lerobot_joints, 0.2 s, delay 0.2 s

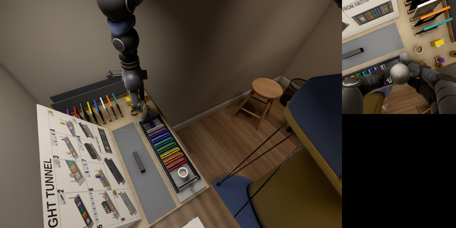R joints 106 59 -119 121 -73 -2 -117, 622 -369 178, 2 -1 -100, -4 -100 1, 34, tips 0 -28 176, 15 28 178, -15 28 178. Torso joints 840. Base. Camera 549 94 663, -9 -62 -78, -99 13 1
{"j1.pos": 106.1, "j2.pos": 58.6, "j3.pos": -119.0, "j4.pos": 121.3, "j5.pos": -72.8, "j6.pos": -2.1, "j7.pos": -117.5, "grip.pos": 22, "thumb_x.pos": 0.0, "thumb_y.pos": -28.3, "thumb_z.pos": 176.4, "index_x.pos": 15.2, "index_y.pos": 28.2, "index_z.pos": 177.8, "middle_x.pos": -15.2, "middle_y.pos": 28.0, "middle_z.pos": 178.0, "t1.pos": 840.2, "forward.pos": 0.0, "left.pos": 0.0, "turn_left.pos": 0.0}

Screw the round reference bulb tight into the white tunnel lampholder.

{"j1.pos": 104.7, "j2.pos": 50.2, "j3.pos": -116.8, "j4.pos": 131.2, "j5.pos": -72.5, "j6.pos": -3.7, "j7.pos": -100.4, "grip.pos": 13, "thumb_x.pos": 0.0, "thumb_y.pos": -12.5, "thumb_z.pos": 171.5, "index_x.pos": 15.2, "index_y.pos": 16.4, "index_z.pos": 174.8, "middle_x.pos": -15.2, "middle_y.pos": 15.2, "middle_z.pos": 174.2, "t1.pos": 839.5, "forward.pos": 0.0, "left.pos": 0.0, "turn_left.pos": 0.0}
